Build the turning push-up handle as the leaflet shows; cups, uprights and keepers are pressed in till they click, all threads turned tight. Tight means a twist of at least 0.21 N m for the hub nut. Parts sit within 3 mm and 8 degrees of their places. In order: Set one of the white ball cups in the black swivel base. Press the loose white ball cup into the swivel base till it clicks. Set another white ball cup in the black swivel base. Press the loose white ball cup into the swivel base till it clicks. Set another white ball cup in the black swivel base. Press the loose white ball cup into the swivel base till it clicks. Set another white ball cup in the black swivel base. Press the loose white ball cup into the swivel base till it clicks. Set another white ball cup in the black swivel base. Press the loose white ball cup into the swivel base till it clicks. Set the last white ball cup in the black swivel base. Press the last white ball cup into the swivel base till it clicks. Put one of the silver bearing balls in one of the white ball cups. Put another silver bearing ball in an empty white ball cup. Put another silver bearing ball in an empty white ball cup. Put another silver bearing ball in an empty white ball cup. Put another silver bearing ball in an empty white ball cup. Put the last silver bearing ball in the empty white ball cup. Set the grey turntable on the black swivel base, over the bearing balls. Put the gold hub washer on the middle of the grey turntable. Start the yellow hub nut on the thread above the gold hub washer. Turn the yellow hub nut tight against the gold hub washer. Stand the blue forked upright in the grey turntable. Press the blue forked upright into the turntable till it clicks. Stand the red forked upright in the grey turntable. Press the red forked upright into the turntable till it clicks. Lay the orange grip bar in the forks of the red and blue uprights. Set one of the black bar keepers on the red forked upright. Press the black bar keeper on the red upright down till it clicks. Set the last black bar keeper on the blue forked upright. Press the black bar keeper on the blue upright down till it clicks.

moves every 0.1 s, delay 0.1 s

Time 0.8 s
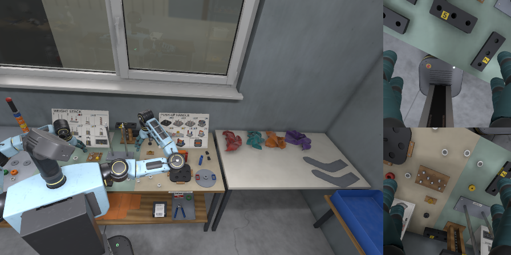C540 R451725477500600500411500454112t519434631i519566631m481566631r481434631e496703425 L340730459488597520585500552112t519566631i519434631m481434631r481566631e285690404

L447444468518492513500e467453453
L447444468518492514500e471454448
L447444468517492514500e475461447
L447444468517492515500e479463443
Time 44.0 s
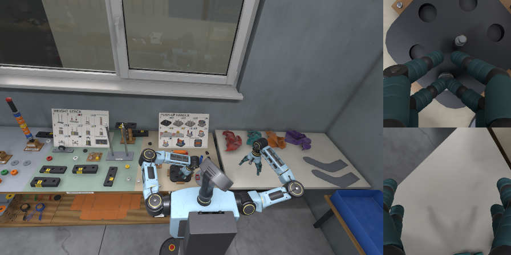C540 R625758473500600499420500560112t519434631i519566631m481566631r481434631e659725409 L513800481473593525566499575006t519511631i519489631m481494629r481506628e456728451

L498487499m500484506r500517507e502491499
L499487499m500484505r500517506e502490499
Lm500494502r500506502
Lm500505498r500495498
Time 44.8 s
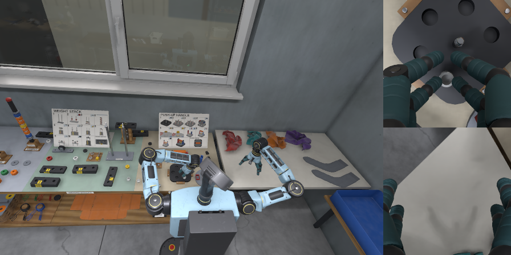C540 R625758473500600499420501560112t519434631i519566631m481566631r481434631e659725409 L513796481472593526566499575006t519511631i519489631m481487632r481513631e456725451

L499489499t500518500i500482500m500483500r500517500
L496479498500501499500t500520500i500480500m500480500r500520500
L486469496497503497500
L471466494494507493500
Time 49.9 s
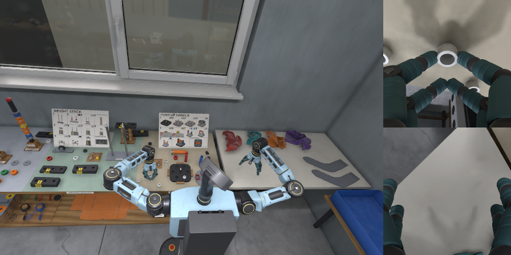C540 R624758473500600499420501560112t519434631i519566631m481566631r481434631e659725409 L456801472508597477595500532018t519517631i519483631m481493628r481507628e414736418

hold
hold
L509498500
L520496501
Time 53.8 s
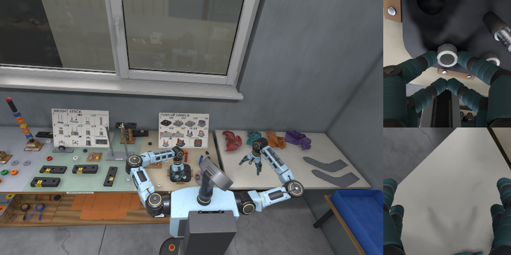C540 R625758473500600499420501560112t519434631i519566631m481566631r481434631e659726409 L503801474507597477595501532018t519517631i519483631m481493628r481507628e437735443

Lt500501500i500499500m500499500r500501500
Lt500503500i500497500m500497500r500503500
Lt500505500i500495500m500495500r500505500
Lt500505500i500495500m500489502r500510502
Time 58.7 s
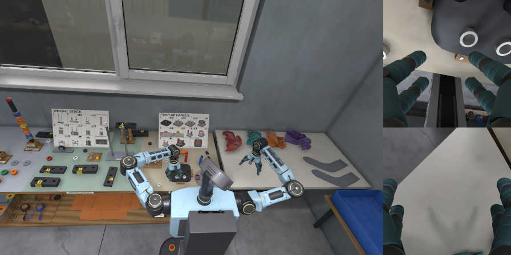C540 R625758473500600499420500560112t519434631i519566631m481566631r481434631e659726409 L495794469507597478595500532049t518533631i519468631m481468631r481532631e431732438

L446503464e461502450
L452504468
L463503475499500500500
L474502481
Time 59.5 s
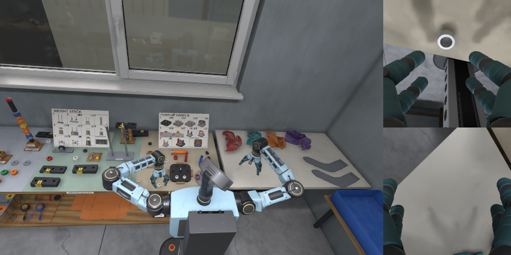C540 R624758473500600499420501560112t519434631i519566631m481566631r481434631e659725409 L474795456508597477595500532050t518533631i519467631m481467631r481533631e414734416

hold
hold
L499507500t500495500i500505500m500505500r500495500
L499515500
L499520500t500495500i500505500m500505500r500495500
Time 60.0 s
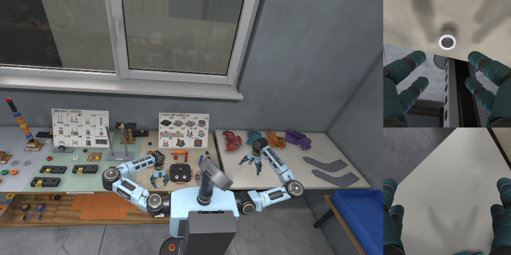C540 R624758473500600499420501560112t519434631i519566631m481566631r481434631e659725409 L473797456508597477595500532043t518529631i519470631m481470631r481530631e414734416

L499520500t500495500i500505500m500505500r500495500
L500516500t500498500i500502500m500502500r500498500
L500512500t500496499i500506499m500506499r500494499
L500507499t500498500i500503500m500503500r500498500
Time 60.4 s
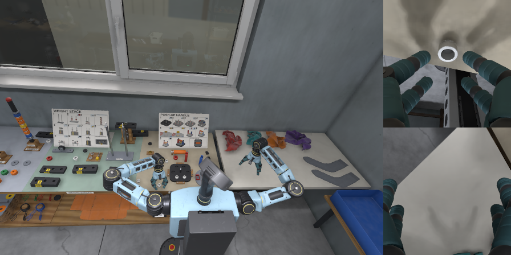C540 R624758473500600499420501560112t519434631i519566631m481566631r481434631e659725409 L473803456508597477595500532035t518525631i519474631m481474631r481526631e414736417

Lt500496499i500505499m500505499r500495499
Lt501500500i500501500m500500501r500500501
Lt500501500m500499500r500501500
Li500499500
hold
Lt500495500i500505500m500506500r500494500
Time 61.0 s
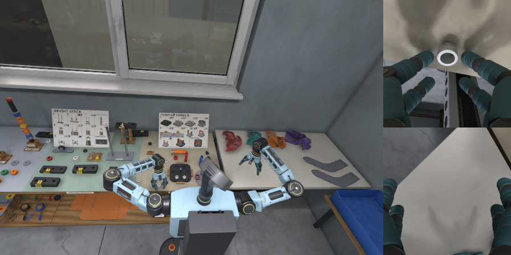C540 R624758473500600499420501560112t519434631i519566631m481566631r481434631e659725409 L473804456508597477595500532031t518524631i519477631m481476631r481524631e414736417

L500501499t500489500i500511500m500511500r500489500
Lt500489500i500511500m500511500r500489500
Lt500499500i500501500m500501500r500499500
Lt500498498i500506497m500503498r500497498
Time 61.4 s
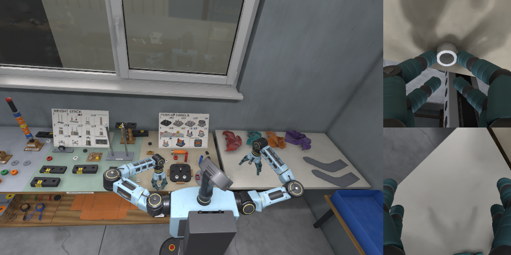C540 R625758473500600499420501560112t519434631i519566631m481566631r481434631e659725409 L473804456508597477595500532019t518517632i519482632m481485631r481515631e414736417

L499499499t500495497i500511495m500507496r500493496
L499496500t500493497i500513495m500509496r500491496
L500490500t500491497m500508497r500492497
L500485499i500512496
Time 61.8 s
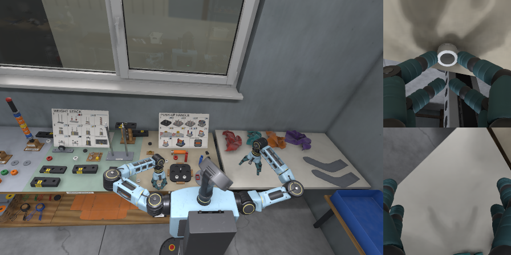C540 R624758473500600499420501560112t519434631i519566631m481566631r481434631e659725409 L473803456508597477595500532018t518517630i519483630m481492627r481508627e414736417

L500487499
hold
hold
hold
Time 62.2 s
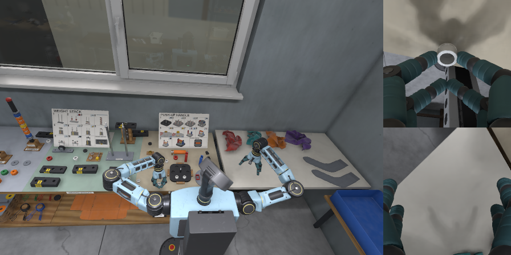C540 R624758473500600499420501560112t519434631i519566631m481566631r481434631e659725409 L473800456508597477595500532018t518517630i519483631m481493627r481507627e414735417

hold
L504498506
L510495514
L517492526
L523490535
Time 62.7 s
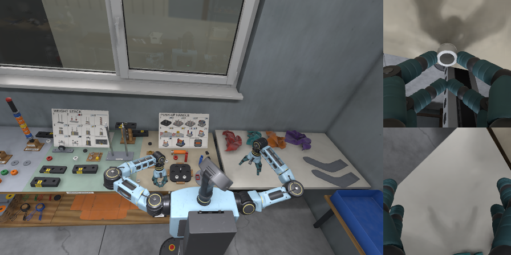C540 R624758473500600499420501560112t519434631i519566631m481566631r481434631e659725409 L475799458507597477595500532018t518517630i519483631m481493627r481507627e415735418

L529487545e530491543
L534485551e537489546
L537484555
L538484557
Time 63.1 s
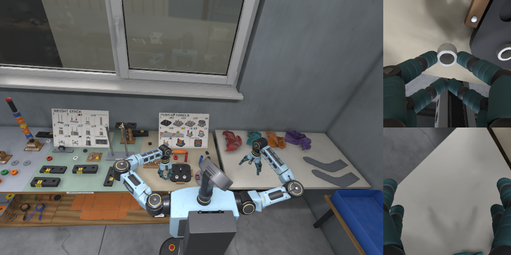C540 R624758473500600499420501560112t519434631i519566631m481566631r481434631e659726409 L486795474507597476595501532018t518517630i519483631m481493627r481507627e427732435

L538485557
L537488556
L531498547
L524509536
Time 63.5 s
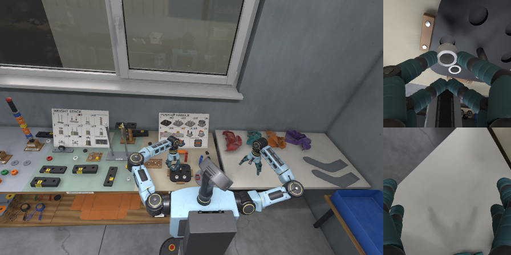C540 R625758473500600499420501560112t519434631i519566631m481566631r481434631e659726409 L497791492507597476595501532018t518517630i519483631m481493627r481507627e444731447

L515517521
L507518511
L502513503
hold
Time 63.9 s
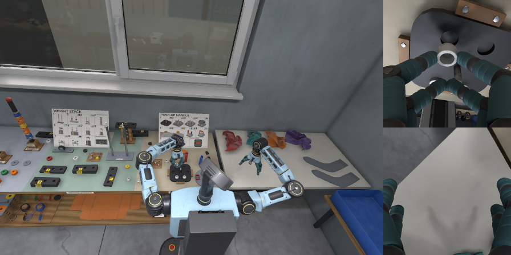C540 R625758473500600499420501560112t519434631i519566631m481566631r481434631e659726409 L502796497507597476595501532018t518517630i519483631m481493627r481507627e450734450

hold
L499501499
hold
hold
L499504500
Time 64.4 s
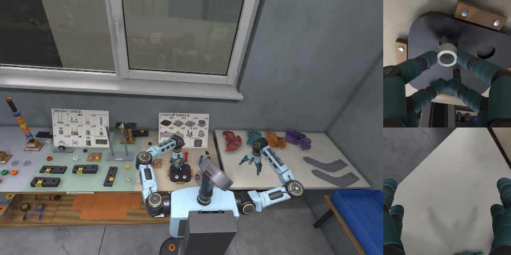C540 R625758473500600499420500560112t519434631i519566631m481566631r481434631e659726409 L502797498507597477595500532018t518517630i519483631m481493627r481507627e450735450

L500507501501500501500
L500509501
L500508501
L500507500500500500500
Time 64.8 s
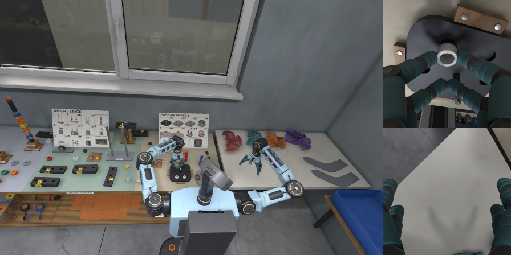C540 R625758473500600499420500560112t519434631i519566631m481566631r481434631e659726409 L502799498507597477595501532018t518517630i519483631m481493627r481507627e451736451

L499506499
L499504499
hold
hold
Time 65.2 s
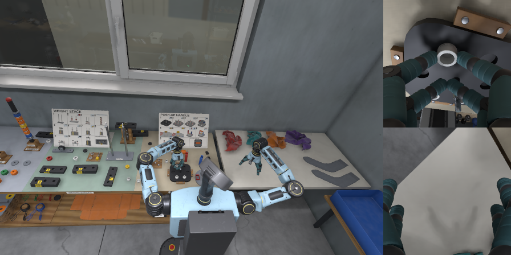C540 R625758473500600499420500560112t519434631i519566631m481566631r481434631e659726409 L502801498507597477595501532018t518517630i519483631m481493627r481507627e451736451

hold
Lt500496499i500507498m500501500r500499500
Lt501500500i500501500m500501500r500501500
Lt500502500i500498500m500498500r500502500
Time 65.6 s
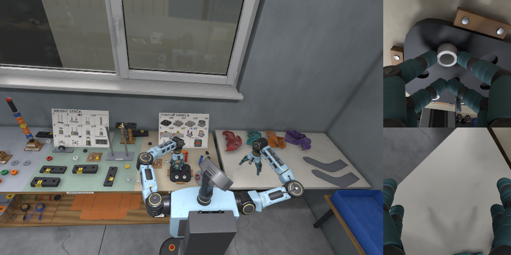C540 R625758473500600499420500560112t519434631i519566631m481566631r481434631e659726409 L502801498507597477595501532019t518518631i519482631m481493627r481507627e451736451

Lt500504500i500496500m500496500r500504500
Lm500496500
Lm500494501r500506501
Lm500492502r500508502
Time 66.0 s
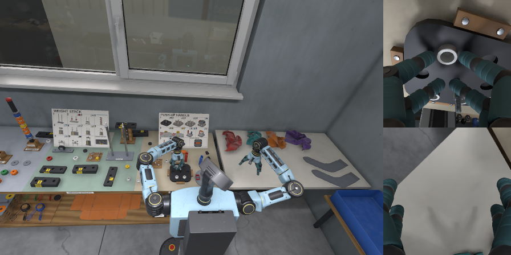C540 R625758473500600499420501560112t519434631i519566631m481566631r481434631e659726409 L502801498507597477595501532026t519521631i519479631m481489627r481511627e451736451

Lm500491503r500509503
Lt500501500m500492502r500507502
L499497499m500495502r500505502
L499493499m500497501r500503501
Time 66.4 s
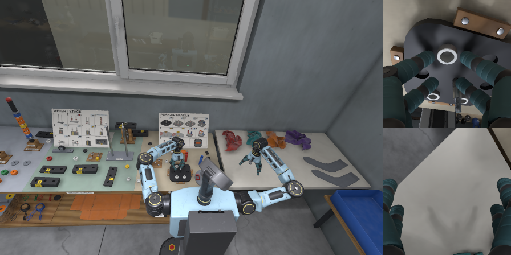C540 R625758473500600499420500560112t519434631i519566631m481566631r481434631e659726409 L502801498507597477595501532028t519522631i519478631m481480630r481520630e451736451

L499486499m500498501r500502501
L499485499i500499500
hold
Lr500501500
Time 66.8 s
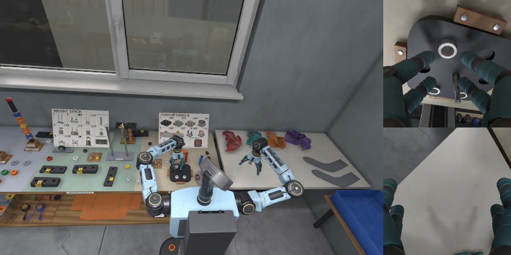C540 R625758473500600499420500560112t519434631i519566631m481566631r481434631e659726409 L502797498507597477595501532029t519523631i519477631m481478631r481522631e451735450

hold
hold
L500499499
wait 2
L499500498t500495500i500506500m500506500r500494500
L499501498i500505499m500505499r500495499
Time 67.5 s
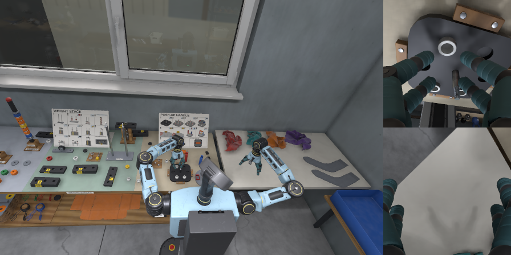C540 R625758473500600499420501560112t519434631i519566631m481566631r481434631e659726409 L502797498507597477595501532029t519522631i519477631m481478631r481522631e451735450

L499502498t500486495i500522491m500522491r500478491
L500503498t500496500i500504500m500505500r500496500
L500503498t500499502i500500502m500501502r500499502
L500503499t500501503i500497504m500497504r500503504
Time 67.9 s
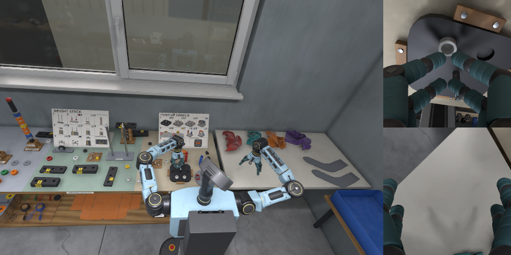C540 R625758473500600499420500560112t519434631i519566631m481566631r481434631e659726409 L502798498507597477595501532009t519514630i519488629m481489629r481512629e451735450

L499504499t500499500i500500501m500501500r500500501
L499506499t500485493i500522489m500522489r500478489
L499508499t500499500i500501500m500501500r500499500
L499510499t500493497i500511495m500511495r500489495
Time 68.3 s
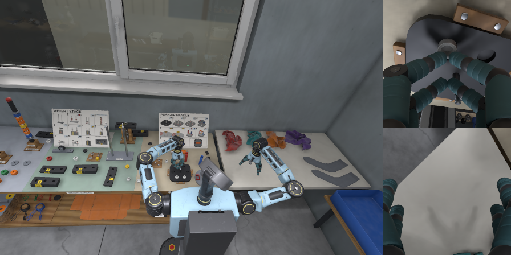C540 R625758473500600499420500560112t519434631i519566631m481566631r481434631e659726409 L502799498507597477595501532000t519508629i519495628m481494628r481507629e451736451

L499510499t500505502i500494503m500495502r500505502
L499511499t500505503i500494503m500494502
L499512499t500507504r500504502
Li500493503
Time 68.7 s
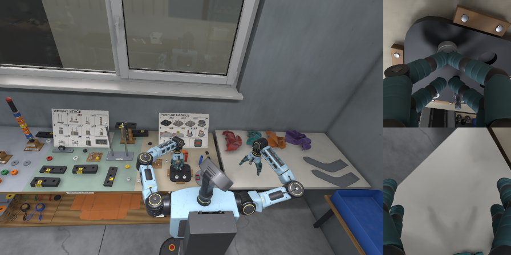C540 R625758472500600500420500560112t519434631i519566631m481566631r481434631e659726409 L502800498507597478595500532000t518507628i519494628m481490630r481511630e451736451

L499512499t500509505i500491505m500499501
L498511499t501511505i500491504
L498506499t501513505i500490504
L498500499t501514506i500488505
L498493499t501516506i500487505
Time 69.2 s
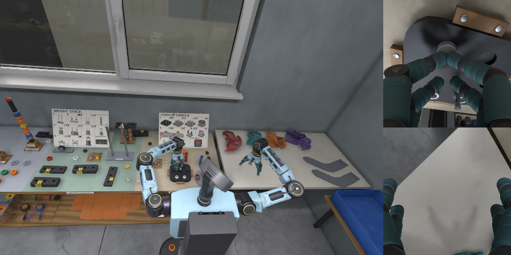C540 R625758472500600500420500560112t519434631i519566631m481566631r481434631e659725409 L502800498507597479595500532000t518506629i519494628m481489631r481511631e451736450

L499488499t501517506i500486506
L500488499t501516505i500485506
Lt500513503i500496501
Lt500496498i500504498
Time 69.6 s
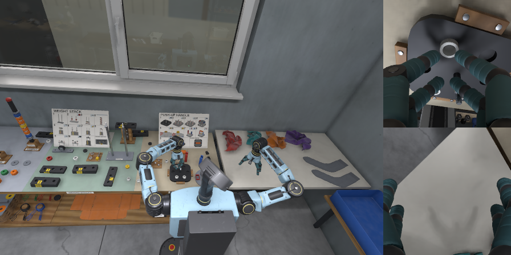C540 R625758473500600499420501560112t519434631i519566631m481566631r481434631e659726409 L502798498507597477595501532024t519521635i519481634m481489631r481511631e451735450

Lt499491497i500507497
Lt500491497
Lt500494498
L499498499t500503499i500496500m500494500r500506500
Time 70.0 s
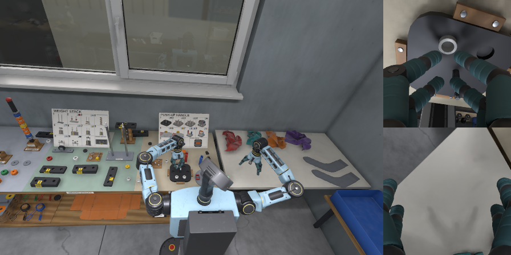C540 R625758473500600499420500560112t519434631i519566631m481566631r481434631e659726409 L502797498507597477595501532011t519514632i519487632m481489631r481511631e451735450

L499490499t500517500i500483500m500482500r500518500
L497480498t500520500i500480500m500479500r500521500
L490469495502497501500
L479464490504494501500e476478486
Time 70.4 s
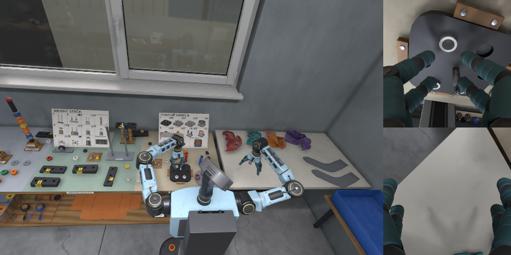C540 R625758473500600499420501560112t519434631i519566631m481566631r481434631e659726409 L501793498507597477595501532041t519529631i519472632m481472632r481528631e450733450

L460471481507488503500
L445483474509483504500r500501500
L434497469511479506500
L430506467511477507500
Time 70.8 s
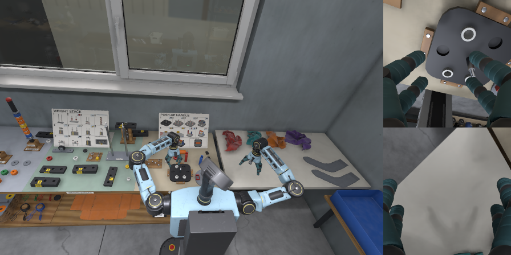C540 R625758473500600499420500560112t519434631i519566631m481566631r481434631e659726409 L489785493506599486590501544050t519533631i519467631m481467631r481533631e434727440

L429511466511477508500
L429513465510477508500
L429514465510477509500
L429515466510477510500
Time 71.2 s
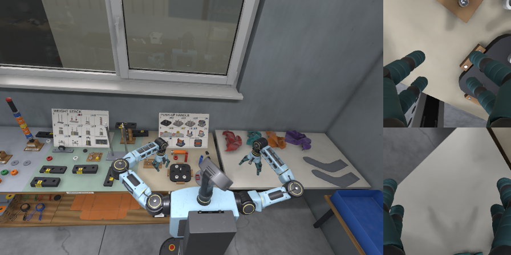C540 R625758473500600499420500560112t519434631i519566631m481566631r481434631e659726409 L467788484500600500576500565050t519533631i519467631m481467631r481533631e417729422

L429515466509477511500
L431514468508478511500
L438512471506480511500
L448511475505483510500
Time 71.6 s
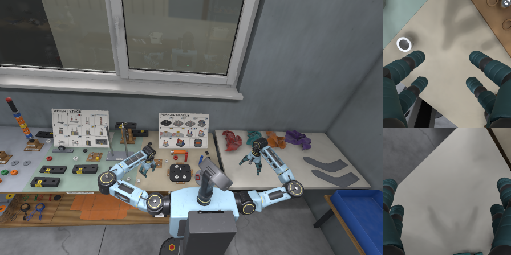C540 R624758473500600499420500560112t519434631i519566631m481566631r481434631e659726409 L444793474489599509558499581050t519533631i519467631m481467631r481533631e409735403

L460508481504487508500
L471506486503491506500
L483504491
L491502495500497502500
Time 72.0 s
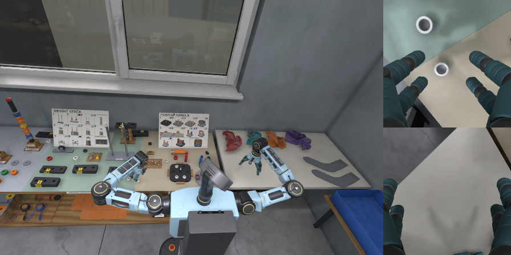C540 R624758473500600499420501560112t519434631i519566631m481566631r481434631e659725409 L432795469480597511546499589050t519533631i519467631m481467631r481533631e407737395

hold
hold
hold
hold
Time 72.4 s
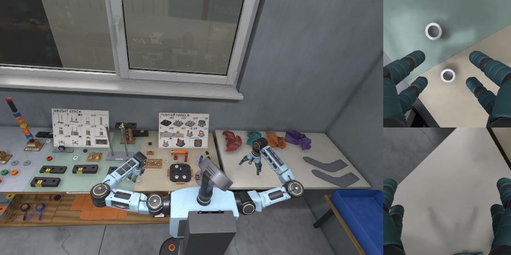C540 R624758473500600499420501560112t519434631i519566631m481566631r481434631e659725409 L430796468478597510545500590050t519533631i519467631m481467631r481533631e407737395

hold
hold
L501499499
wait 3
L501507500t500495500i500505500m500505500r500495500
L501514500
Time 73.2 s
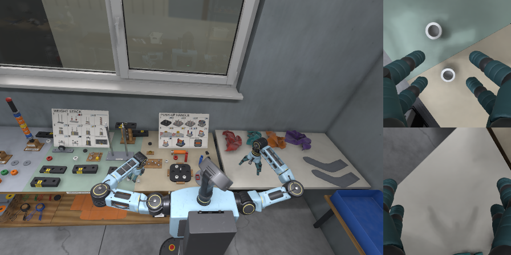C540 R624758473500600499420501560112t519434631i519566631m481566631r481434631e659725409 L430796468478597511545500590048t519532631i519467631m481467631r481532631e407737395

L501520500t500495500i500505500m500505500r500495500
L501520500t500495500i500506500m500506500r500495500
L501517500t500498499i500503499m500503499r500497499
L501512500t500495499i500509498m500509498r500491498
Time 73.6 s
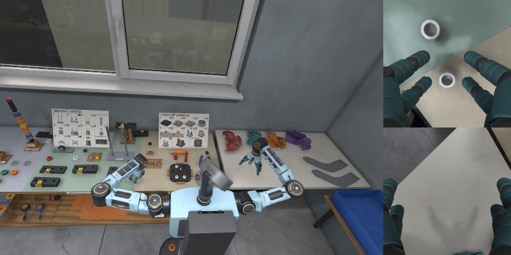C540 R624758473500600499420501560112t519434631i519566631m481566631r481434631e659725409 L431802469478597510545500590036t519526631i519474631m481474631r481527631e407738396

Lt500498499i500503499m500503499r500497499
L500503499t500496500i500507499m500507499r500494499
Lt500500501i500501500m500501500r500499500
Lt500501501i500498501m500498501r500502501
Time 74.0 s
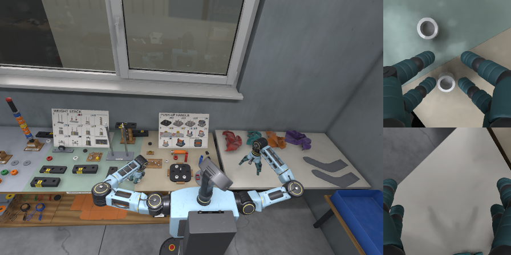C540 R624758473500600499420501560112t519434631i519566631m481566631r481434631e659725409 L431804469478597510545500590027t519523631i519479630m481479630r481521630e407738396

hold
hold
Lt500488500i500511500m500511500r500489500
L500500499
Lt500489500i500511500m500511500r500489500
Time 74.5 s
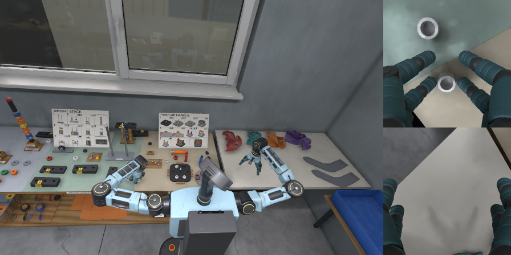C540 R624758473500600499420501560112t519434631i519566631m481566631r481434631e659725409 L431804469478597510545500590015t519515631i519484631m481482632r481518631e407738396

Lt500500499i500502499m500504498r500496498
L500498499t500500498i500504497m500509496r500491496
L500496499t500498497i500507495m500513494r500488494
L500490499
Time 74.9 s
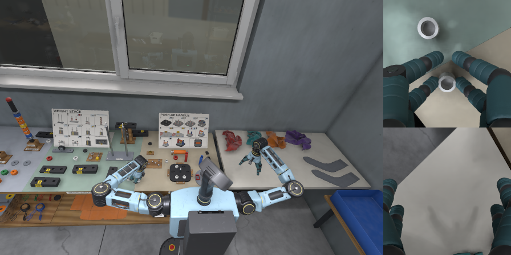C540 R624758473500600499420501560112t519434631i519566631m481566631r481434631e659725409 L431804469478597510545500590005t519512629i519490628m481483631r481518631e407738396

L500486499i500504498m500512495
L500487500
hold
hold
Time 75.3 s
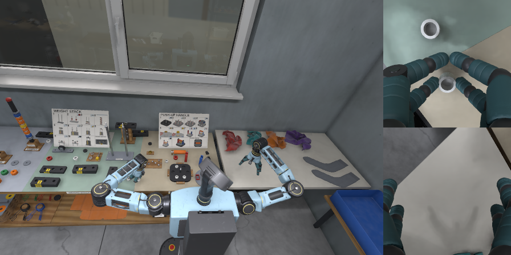C540 R624758473500600499420501560112t519434631i519566631m481566631r481434631e659725409 L431800469478597511545500590000t519510628i519494626m481483631r481518631e407738395

hold
hold
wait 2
L509499503
L518499508e503493517
